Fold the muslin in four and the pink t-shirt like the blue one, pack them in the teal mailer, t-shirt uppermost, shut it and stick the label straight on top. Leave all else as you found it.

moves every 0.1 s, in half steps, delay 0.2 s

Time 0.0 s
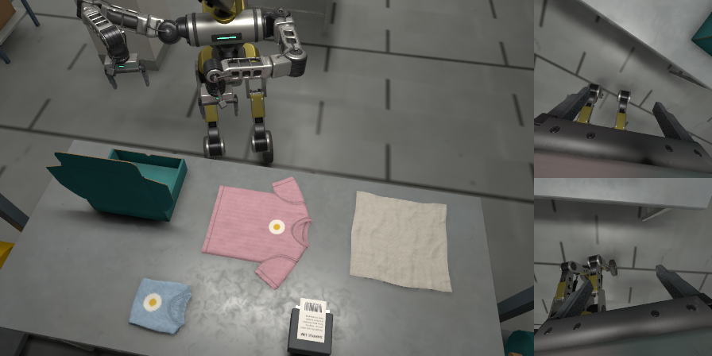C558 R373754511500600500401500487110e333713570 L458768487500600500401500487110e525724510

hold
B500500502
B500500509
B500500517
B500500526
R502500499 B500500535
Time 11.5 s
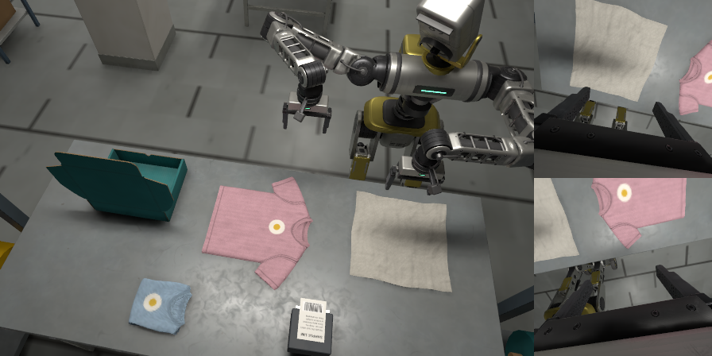C558 R532724436500600500401500514110e509683502 L607738390500600500401500513110e678694394

hold
hold
L513514486500514500494
L524530470500528500488
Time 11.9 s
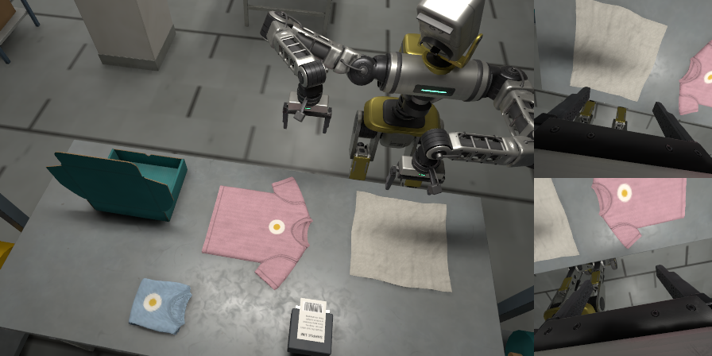C558 R532724436500600500401500514110e509684502 L607738390500600500401500513110e678694394

L529536463500532500500
L529534465500532500494
L529534465500532500500
L529536465500532500494
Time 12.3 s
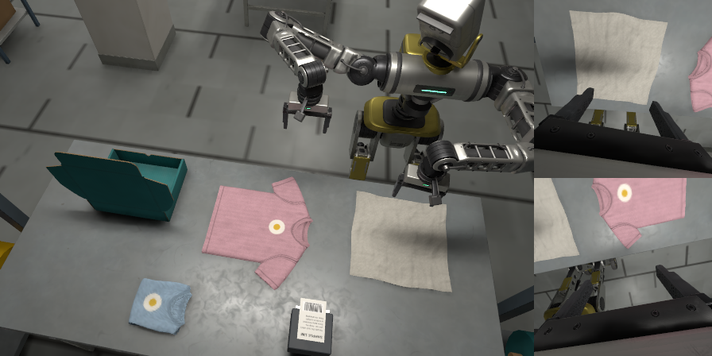C558 R532724435500600500401500514110e509684502 L612744384500600500405500532092e682697393

L528534464500532500500
L528534464500532500494
L529534465500534500500
L529534465500534500494
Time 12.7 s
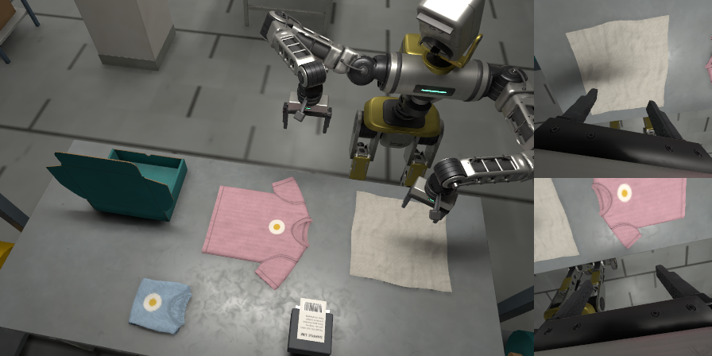C558 R532724436500600500401500514110e509684502 L618752376500600500416500554080e687702393

L529534463498532501500
L529534465498532501494e519510501
L529534465500532500500
L528534464499532498494
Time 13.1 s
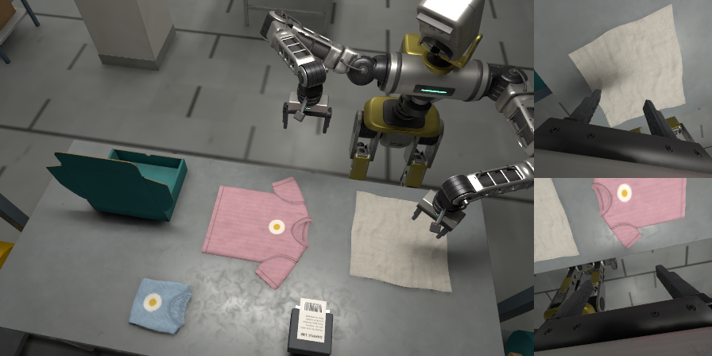C558 R532724436500600500401500514110e509684502 L625760367500600500434500575068e693707393

L528536464500532500500
L529534465500532500494
L529534465500532500500
L529534465500534500494
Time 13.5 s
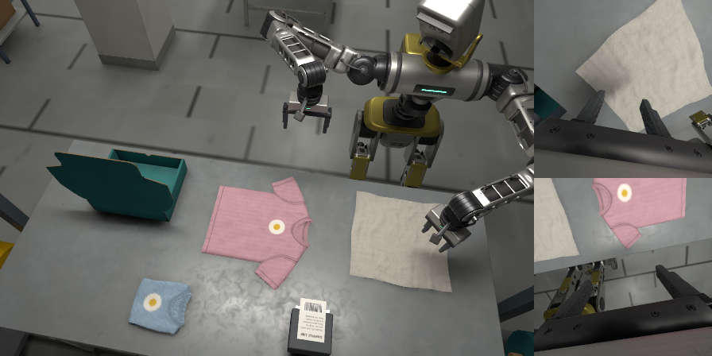C558 R532724436500600500401500514110e509684503 L631768360500600500454500589056e695710393

L529534465498534501500
L529534465498532501494
L528534464500532500500
L528534464499532498494
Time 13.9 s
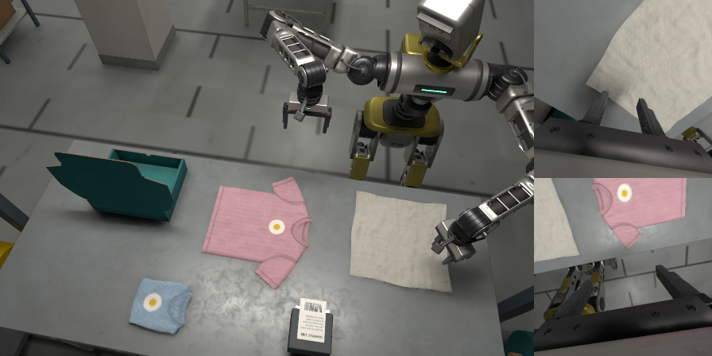C558 R532724436500600500401500514110e509684503 L637774353500600500474500597044e696713393

L529536465500532500500
L529534465500532500494
L528534464498534501500
L525532467498532501500
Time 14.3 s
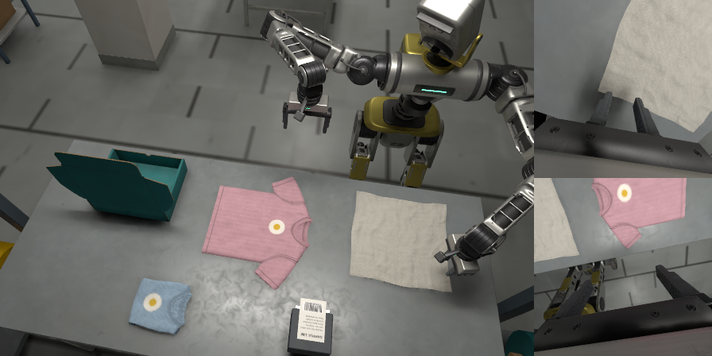C558 R532724436500600500401500514110e509684503 L643782345500600501498499600032e696717394

L516520479500518500500
L505506493500506500500
hold
hold
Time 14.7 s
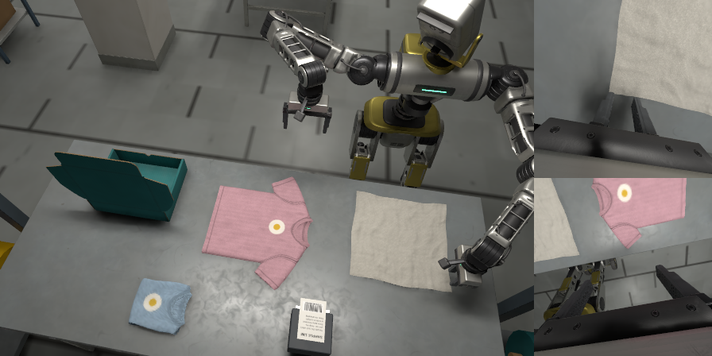C558 R532724435500600500401500514110e509684503 L647787340500600501515500599032e693720394

hold
R503500498499500498500
R509502495499500494500
R520506491497500486500
R532508487497500479500e495510496
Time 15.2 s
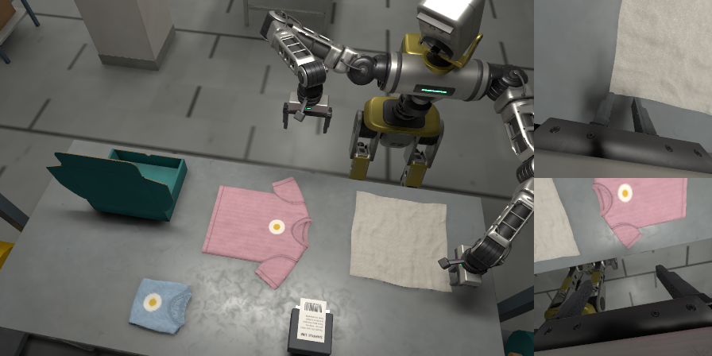C558 R532724435501600500401501514110e509684502 L647787340500600500516500599032e693720394

R540508482495502471500e495512496
R552506477494502465500e493518492
R560500472492504458500e491524489
R569494468492506449500e490528487
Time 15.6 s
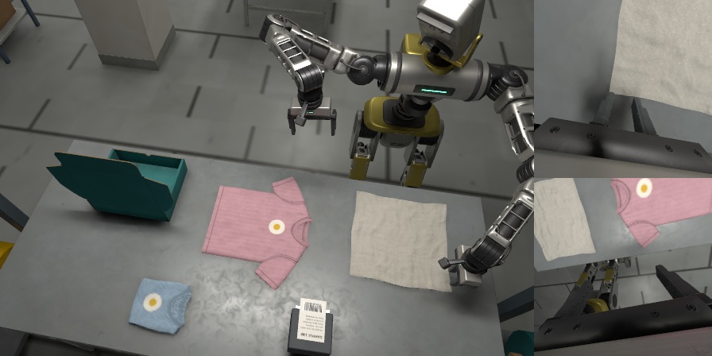C558 R541726431523597496404523514110e507687501 L647787340500600500515500599032e693720394

R575484462492508442500e489530485
R578474455494512437500e490532478
R580460450496514433500e489536476
R574446444498518428500e490538474 Le502490499
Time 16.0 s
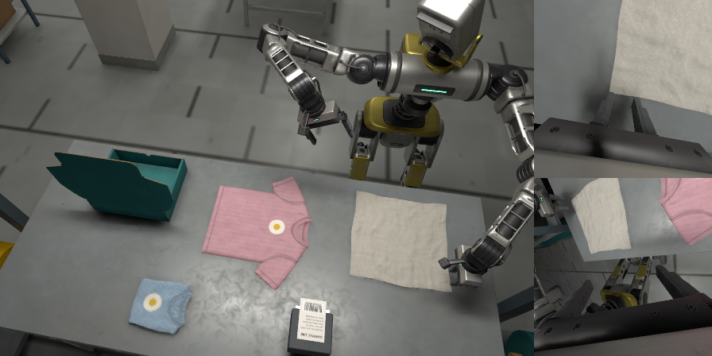C558 R557723423559580489422560518110e505694497 L647787340500600500515500599032e693720394

R566434437502522423500
R554426430507526420500
R537422419513528419500
R519424408521530419500
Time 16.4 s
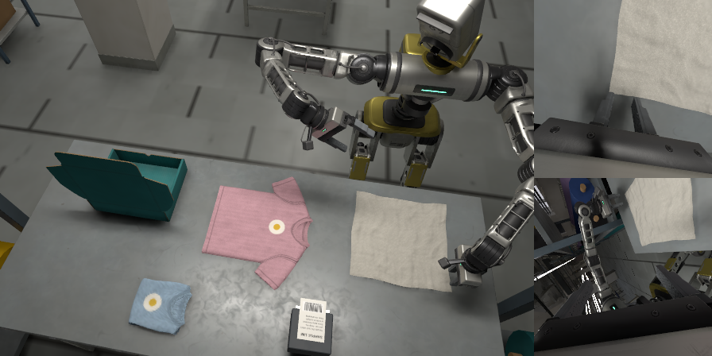C558 R572709410590536478470591528110e503702491 L647787340500600500515500599032e693719394

R503434397531534420500e496538452
R489452389540536422500e499528450
R480474380547536425500e503526448
R475506371556534429500e506530441
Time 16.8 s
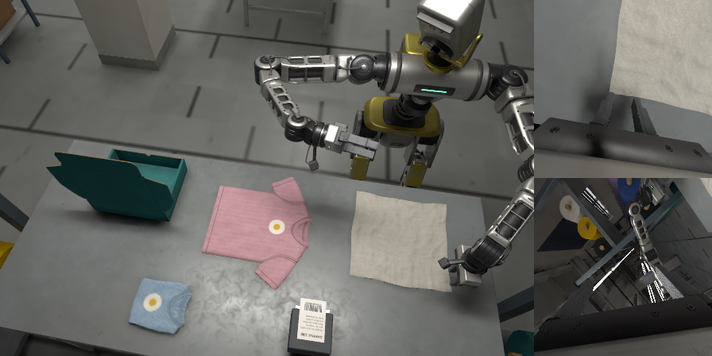C558 R573695388590488457533581548110e503710480 L647787340500600500515500599032e693718394

R477540370566532435500e509526439 L500498500
R486574374576530443500e513522437
R499608385582528451500e516518436
R510636397591528457500e522516430
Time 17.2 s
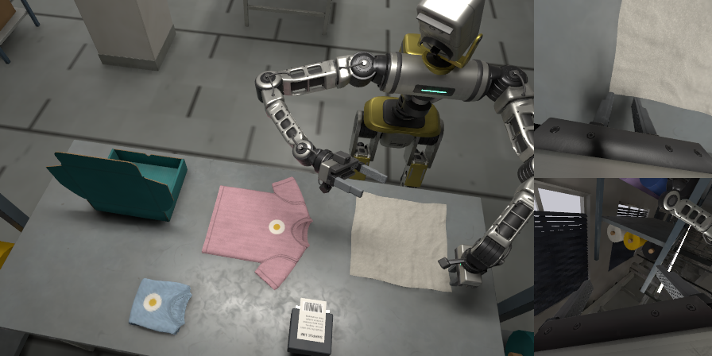C558 R569703361566478429575526561110e505716467 L647787340500600500515500599032e693718394

R519652413595526464500e525512431
R521650433592526471500
R521638449587526475500
R517620461583528480500
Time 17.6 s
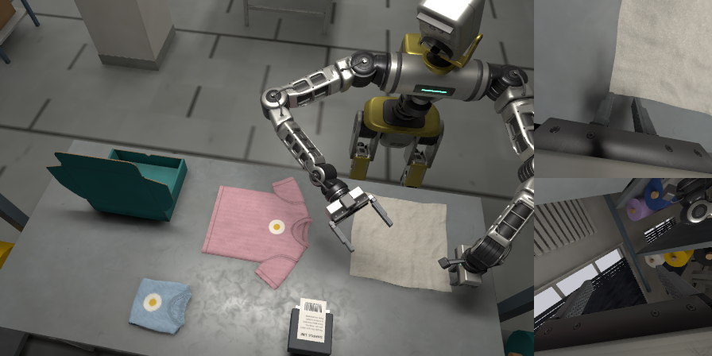C558 R573733342549517415584466542110e510719451 L647787340500600500515500599032e693718394

R512602472577532481500
R507588484574538481500
R504578495571544480500
R499566503568550482500
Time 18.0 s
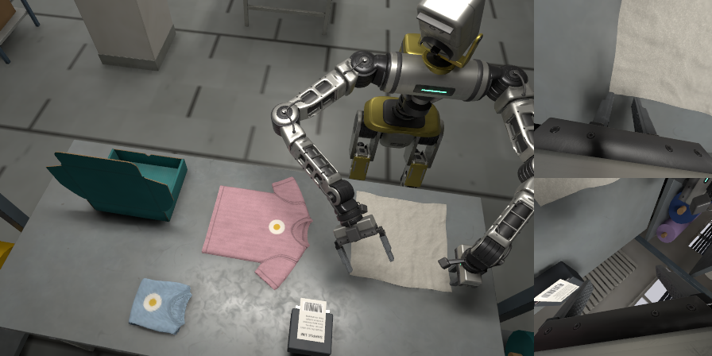C558 R576754336538554425582443501110e517720441 L647787340500600500515500599032e693718394

R496558509563556485500
R495546515557558486500e543504459
R493540520550558487500e539510468
R495532524545556490500e537508472
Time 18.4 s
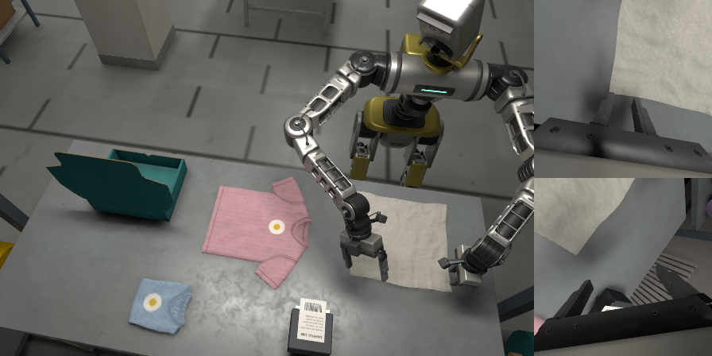C558 R576769337521584450559449438110e529721427 L647787340500600500515500599032e693719394

R497526527541554495500e537504472
R500520528537550497500e534504476
R501516530534546499500e532504479
R502512529529540502500e528504484
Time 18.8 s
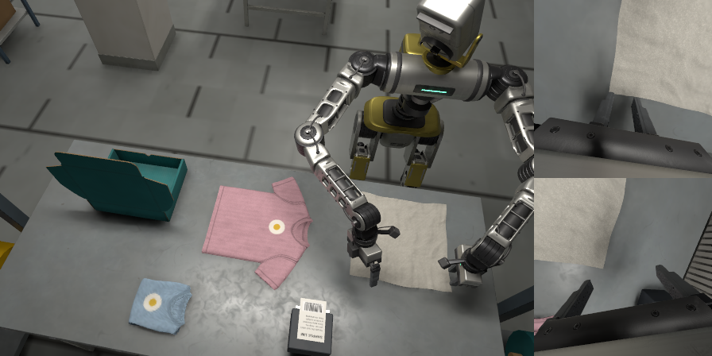C558 R575775343510596473525471408110e536722422 L647787340500600500515500599032e693719394

R504508528525536504500
R505506525523532503500
R503502521520526502500
R503502517515520503500
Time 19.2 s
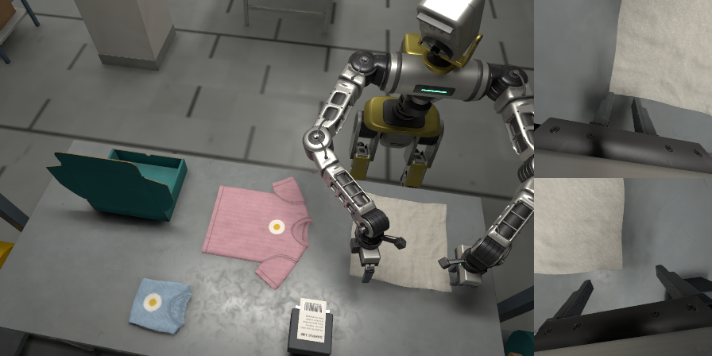C558 R576777349503600491498491400110e542723418 L647787340500600500515500599032e693718394

R503502514511516503500
R501500511508510502500
R500500504
R500500500500502500500
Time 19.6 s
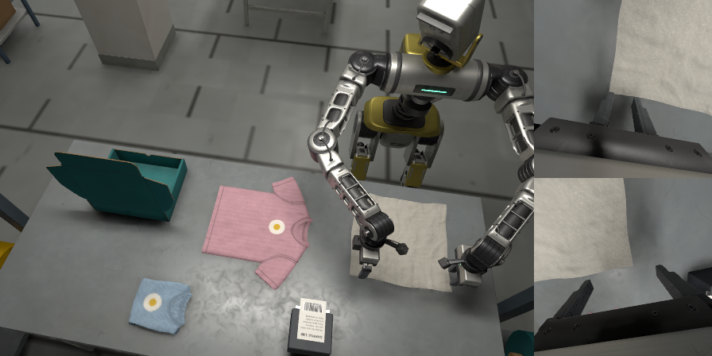C558 R576777352500600500485500401110e545722417 L647787340500600500515500599032e693718394

hold
R500500500
hold
R500506500500500500481
R497520499 L500502500
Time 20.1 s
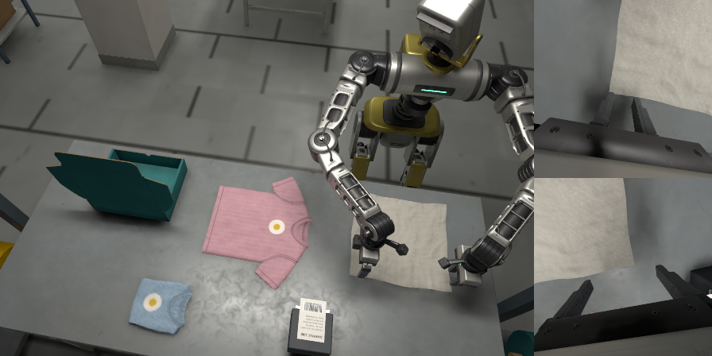C558 R576777352500600500484500401110e545722417 L647787340500600500515500599032e693718394

R497532499500500500469 L500506500
R497536499 L501508497
R497532499500500500481 L502508499
R497532499 L500510500499500498500
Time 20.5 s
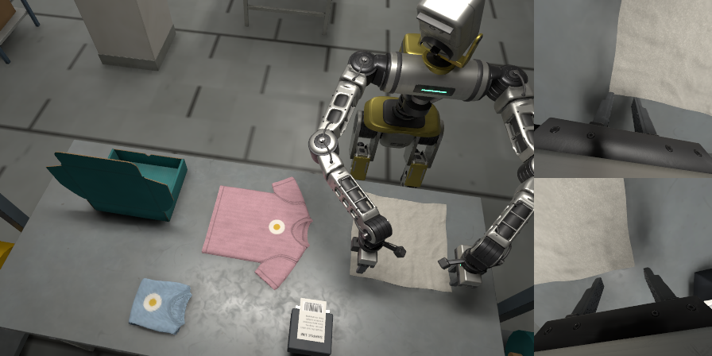C558 R576783352500600500484500401071e545725417 L647788340500600500515500599032e693719394

R497530499501500502480 L500510500
R497528499 L500512500
R497526499 L502512499
R500524500 L502514499
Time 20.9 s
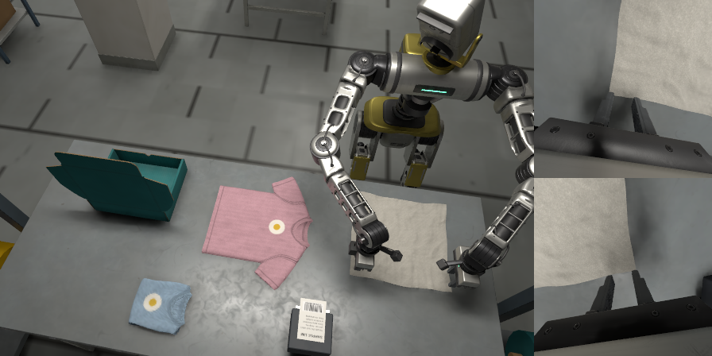C558 R575790352499600500484500401032e547728417 L647790340500600500515500599032e692720394

R500522500 L500514500
R500520500 L500518500
R500518500 L500520500
R500518500 L500522500
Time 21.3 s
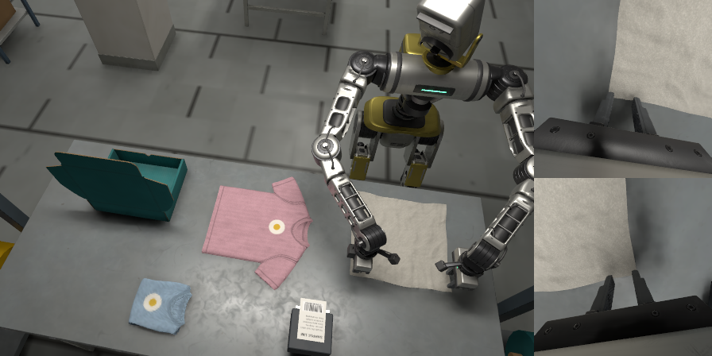C558 R575794352500600500484500401032e548730418 L648794340500600500515500599032e692722394

R500514500 L500518500
R500508500 L500510500
hold
hold
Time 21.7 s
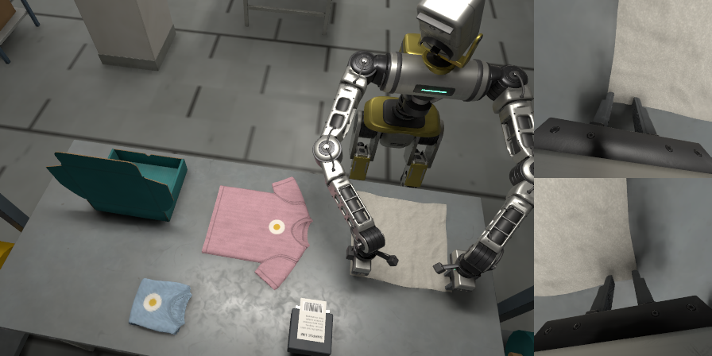C558 R575797352499600500484500401032e549731418 L648797340501600500515500599032e690724395

hold
R500502500 L500502500
R500504500 L500504500
R500506500
R500506500 L500504500
R500508500
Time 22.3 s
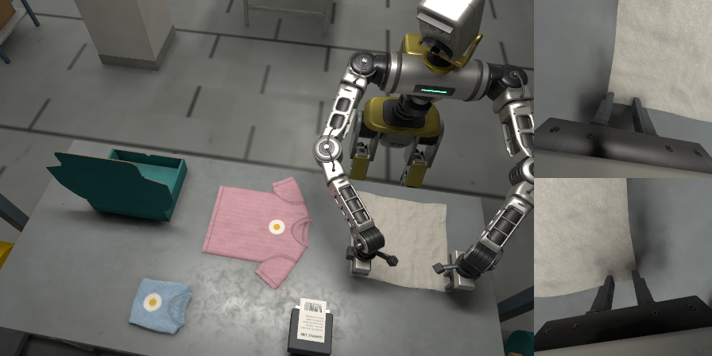C558 R575798352499600500484500401032e549731418 L648798340500600500515500599032e690724395

R500508500 L500502500
R500506500 L500502500
R500506500 L500504500
R500506500
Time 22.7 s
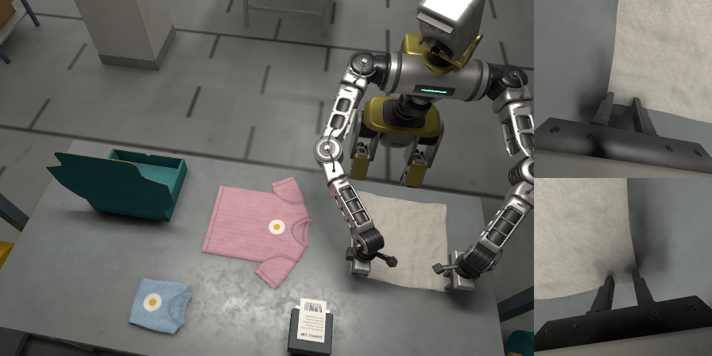C558 R575799352499600500484500401032e550732418 L648798340500600500515500599032e690724395

R500506500 L500502500
R500506500 L500502500
R500506500
R500506500 L500502500
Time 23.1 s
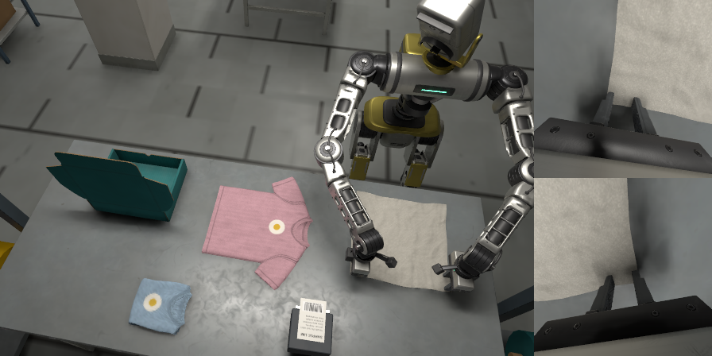C558 R575801352499600500484500401032e550733418 L648799340500600500515500599032e690725395

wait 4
L500502500
L500504500
hold
L499502498
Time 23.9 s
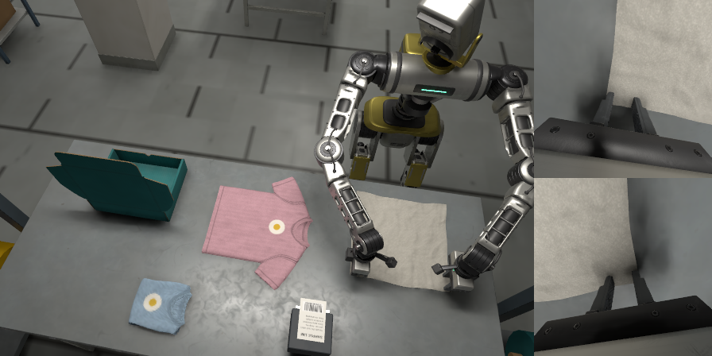C558 R575801351499600500484500401032e550733418 L648799340500600500515500599032e690725395

L499502498
L500504500
L500504500
hold
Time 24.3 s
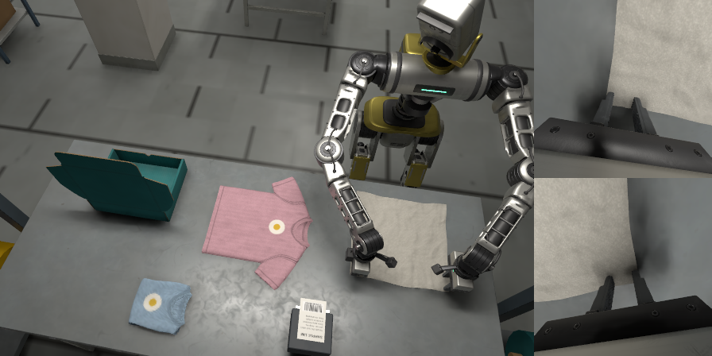C558 R575801351499600500484500401032e550733418 L648800340500600500515500599032e689725395

L499502498
L499504498
L500504500
L500504500
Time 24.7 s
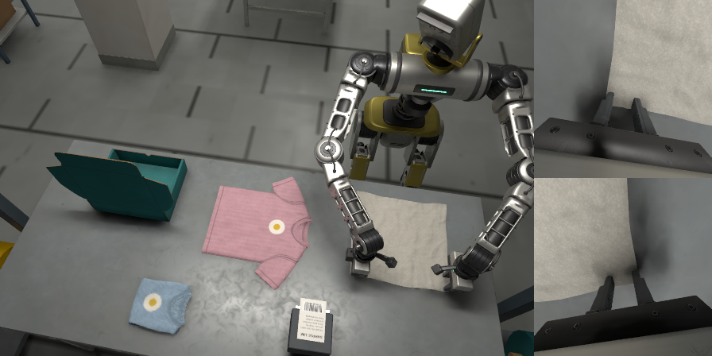C558 R575801351499600500484500401032e550733418 L648800340500600500515500599032e689726395

hold
L500504500
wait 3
L500506500
hold
hold
R500506500500500500497 L500506500500500500497
hold
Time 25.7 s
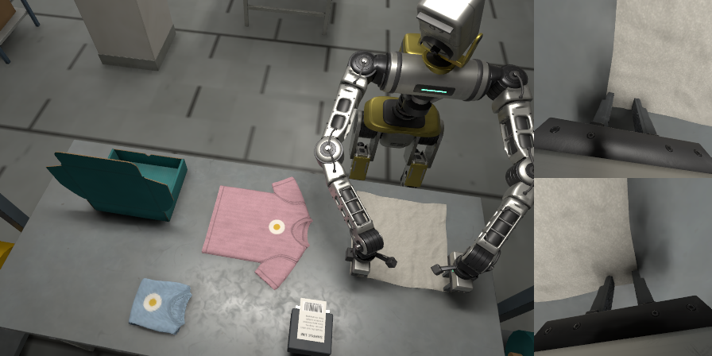C558 R575801352499600500484500401032e550733418 L648801340500600500515500599032e689726395

hold
hold
R500508500502500499497 L500508500500500500496
hold
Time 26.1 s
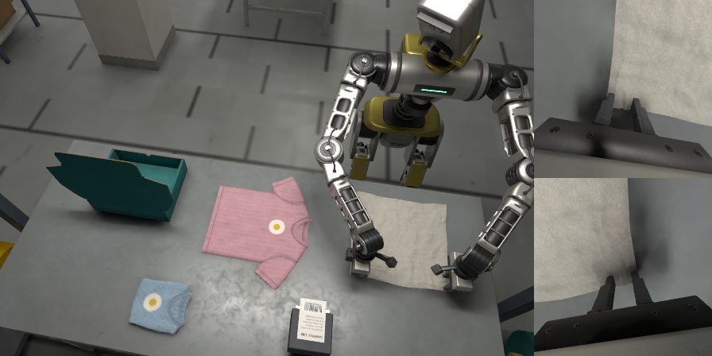C558 R575801351499600500484500401029e550733418 L648801340500600500515500599029e689726395

R498506501500500500496 L500506500500500500497
hold
R498508501
hold
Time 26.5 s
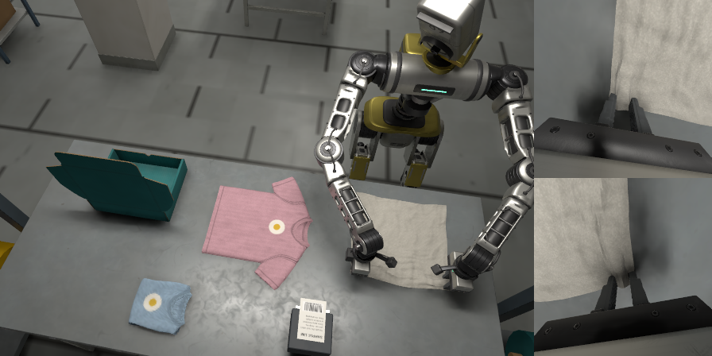C558 R575801351500600500485500401022e550733418 L648801340500600500515500599022e689726395

R498508501500500500497 L502506499500500500497
L500508500500500500497
hold
L500506500
hold
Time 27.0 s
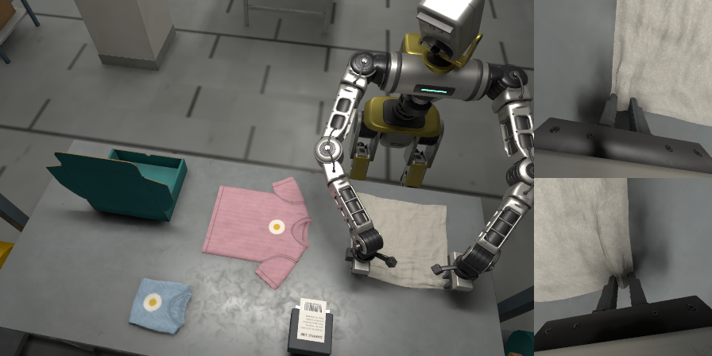C558 R575801351500600500485500401020e550733418 L648801340500600499515501599020e689726395

R498510501
hold
hold
R498508501
hold
hold
R498510501
hold
hold
R498508501
hold
R498510501
hold
hold
R498508501
hold
hold
R498510501
hold
hold
hold
R498508501
hold
hold
R498510501
hold
hold
hold
R498508501
hold
R498510501
hold
hold
R498508501
hold
R498510501
hold
hold
R498508501
hold
R498510501
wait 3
R498508501
R498508501503500501496 L500508500500500500496
hold
R498510501500500500500 L502506499
hold
R498508501500500500497 L502506499502500499497
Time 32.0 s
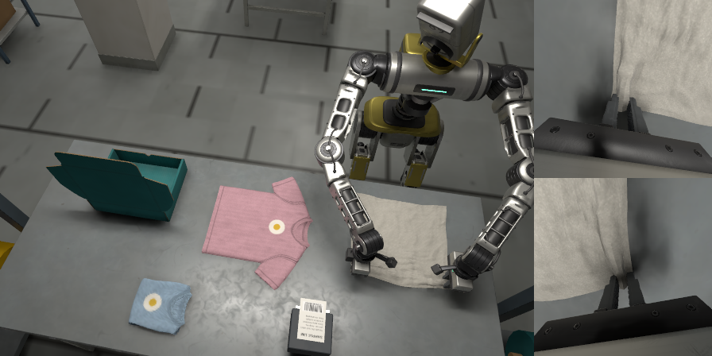C558 R575801351500600500485500401016e550733418 L648801340500600499515501599016e689726395

hold
R498510501500500500497 L500508500500500500497
hold
R498508501
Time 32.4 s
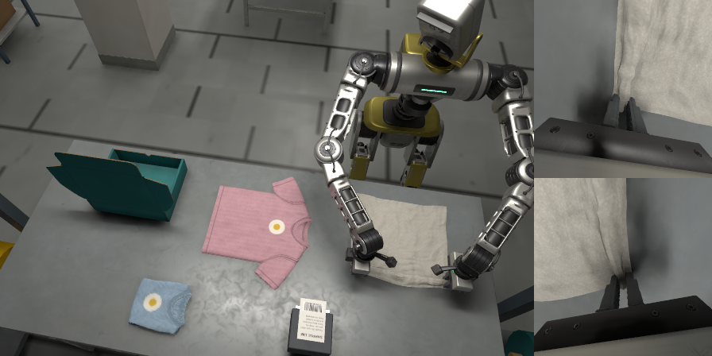C558 R575801351500600500485500401010e550733418 L648801340500600500516500599010e689726395

R498508501503500501500
R498508501503500501497 L500508500500500500497
hold
R498510501500500500500 L502510499500500500497
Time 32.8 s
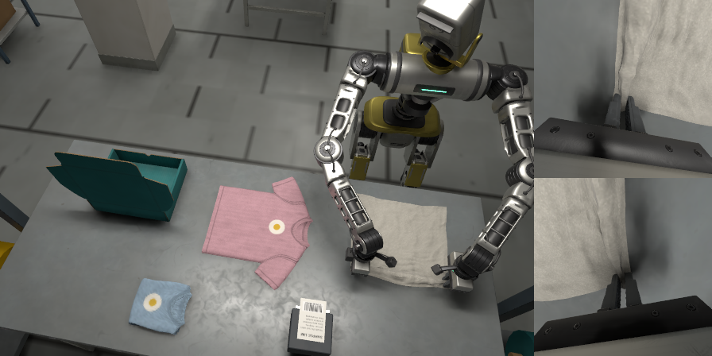C558 R575801351500600500485500401004e551733418 L648801340500600500516500599004e689726395

L502508499
R498510501500500500495
hold
hold
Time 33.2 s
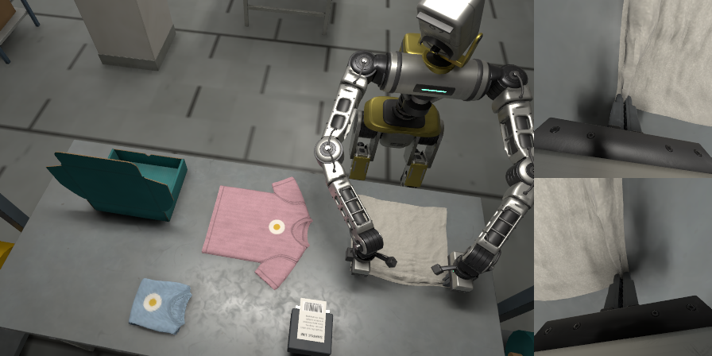C558 R575801351500600500485500401002e550733418 L647801340500600499516501599002e689726395

R498508501
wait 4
R500492507498500501500 L504492507497500499500
R502474515494500501500 L504476516495500499500
R504462519492500502500 L506462519491500500500
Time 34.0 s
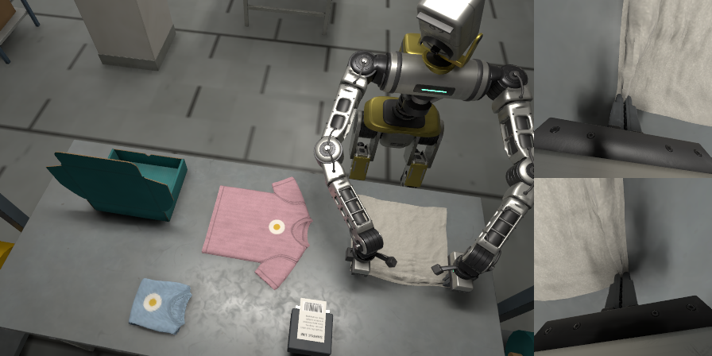C558 R575800352500600499485499401002e549733418 L648800340500600499516501599002e691726395

R503460521491500500500 L504460523491500500500
R504464523491500500500 L504466523492500502500
R504468523492500502500 L504468523492500502500
R504468523492500502500 L505468525492500502500
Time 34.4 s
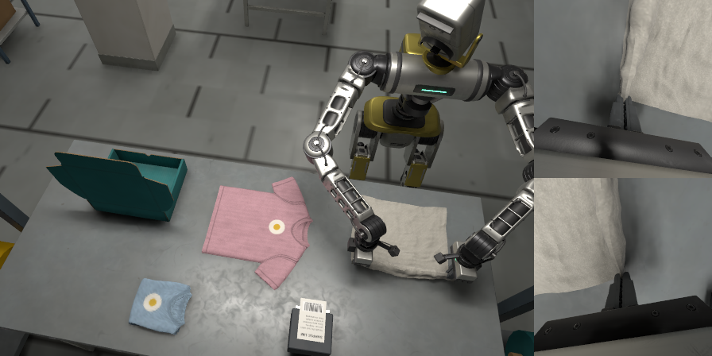C558 R576793356499600493485493401002e542732421 L648793344500600493516507599002e700722395

R505470525491500500500 L506470527491500500500
R504472528491500500500 L506472527491500500500
R504474528492500502500 L506474527491500500500
R506476527492500502500 L506476527492500502500
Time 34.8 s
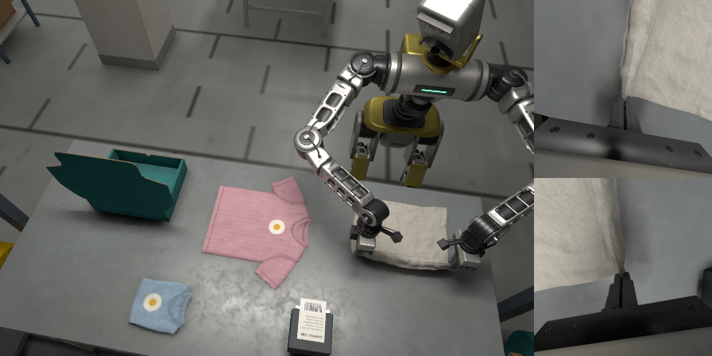C558 R577786362498599485485485402002e533730427 L650786350498599485516515598002e710718397

R506480527491500500500 L506480527492500502500e527480507
R505482529491500500500 L505482529492500502500e526486508
R503484530492500502500 L506482531491500500500e527490510
R506484531492500502500 L506484531491500500500
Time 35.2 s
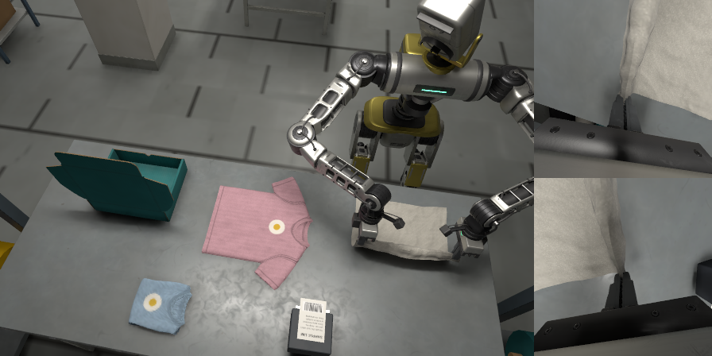C558 R578781367497598480485479403002e530729429 L651781356497598480515521597002e715715398

R506486531491500500500 L506486531491500500500
R506488531491500500500 L506488531491500500500
R506490531492500502500 L506488531492500502500
R506492531490500503500 L506492531492500502500
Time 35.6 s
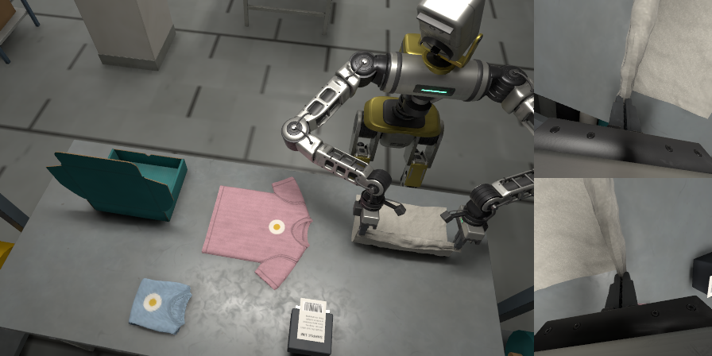C558 R579778374496596473485473405002e525728433 L652778362496596473515527595002e720714401

R506494531491500500500 L506496531489500501500
R504500532491500500500e486494515 L504500532491500500500
R506504531492500502500e487498514 L504504532491500500500
R506506531492500502500 L506508531492500502500
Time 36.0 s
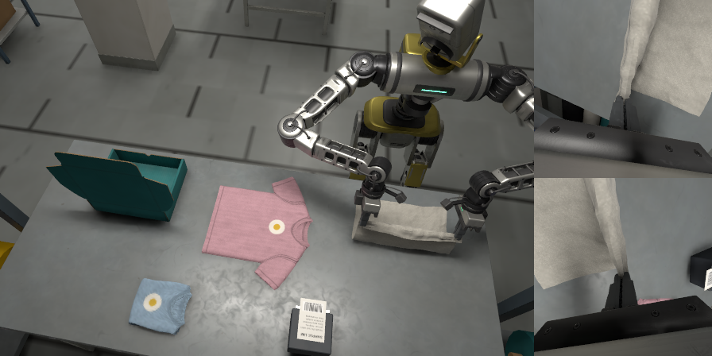C558 R581776382495594466486465407002e522728437 L653776370495594465515535593002e726713404

R507510533491500500500 L507512533492500502500
R505514534491500500500 L507514533491500500500
R506516531490500503500 L504514532491500500500
R505518529490500503500 L505516529491500500500
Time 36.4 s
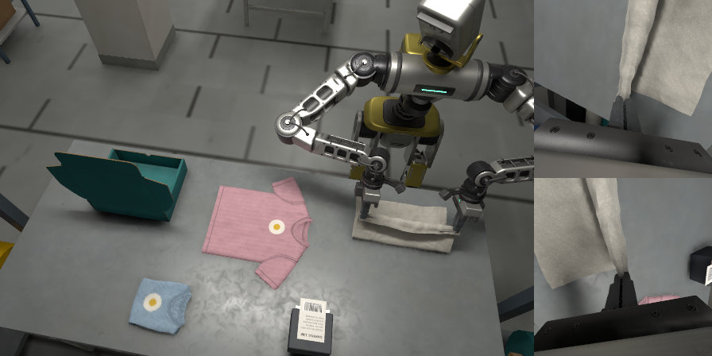C558 R582778388494592460486460410002e520729440 L654778376494592460514540590002e728715405

R505518529491500500500 L506518527490500503500
R505518529491500500500 L504518528492500502500
R506518527492500502500 L504518528491500500500
R505520525492500502500 L504520528491500500500
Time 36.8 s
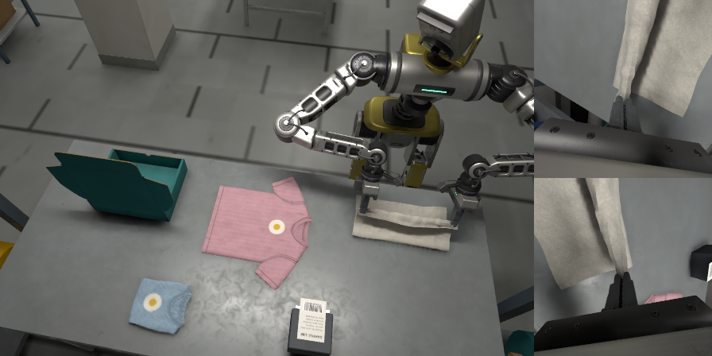C558 R583782394493589454486453413002e519732443 L656782383493588454514547587002e730718407

R505522525491500500500 L505522525492500502500
R504524523491500500500 L504524523492500502500e500516504
R506526522494500501500 L504526523492500502500
R504528523494500501500 L504528523493500500500
